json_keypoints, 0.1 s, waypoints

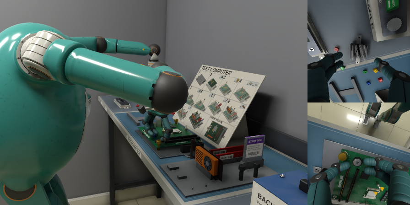R 371 -151 887, 0 3 -100, -34 94 3, 29, tips 0 -28 138, 12 18 130, -12 19 131. L 555 397 940, -1 1 -100, 94 -33 -1, 75, tips 0 47 145, 12 -46 146, -12 -46 147. Base. Camera 45 -966 1223, 35 91 -23, 94 -35 2
{"right": {"points": [370.6, -155.1, 1006.5, 379.0, -174.2, 885.7, 362.3, -127.8, 887.3], "thumb": [0.0, -28.2, 137.8], "index": [11.5, 17.8, 130.5], "middle": [-11.5, 18.7, 131.0]}, "left": {"points": [555.2, 395.4, 1059.8, 599.6, 380.6, 939.4, 509.7, 412.5, 940.2], "thumb": [0.0, 46.7, 145.5], "index": [11.5, -46.0, 146.5], "middle": [-11.5, -45.6, 147.0]}, "base": [0.0, 0.0, 0.000]}

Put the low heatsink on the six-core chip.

{"right": {"points": [370.4, -156.3, 1006.5, 378.0, -174.5, 886.4, 364.2, -136.3, 886.6], "thumb": [0.0, -19.1, 129.8], "index": [11.5, 17.9, 130.4], "middle": [-11.5, 18.6, 131.1]}, "left": {"points": [555.2, 395.4, 1057.8, 599.2, 380.6, 937.4, 509.5, 412.4, 938.3], "thumb": [0.0, 46.5, 145.4], "index": [11.5, -45.4, 146.9], "middle": [-11.5, -45.5, 146.9]}, "base": [0.2, 0.5, 0.000]}
